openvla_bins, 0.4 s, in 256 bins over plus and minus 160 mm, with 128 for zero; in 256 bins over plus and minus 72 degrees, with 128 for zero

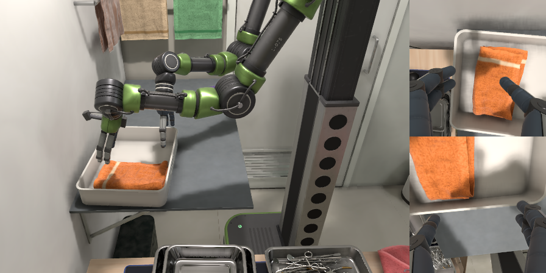R -136 -16 1149, 0 84 54, 6 -54 84, 121, tips 0 -70 146, 12 68 147, -12 68 147. L -306 46 1027, -25 84 49, 4 -49 87, 69, tips 0 44 145, 12 -42 146, -12 -43 147. Base. Camera 781, -1 -83 -56

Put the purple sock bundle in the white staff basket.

162 77 193 130 129 128 255 128 127 127 128 131 127 128 131 127 182 134 107 129 130 125 141 128 128 128 128 128 128 128 128 128 128 128 128
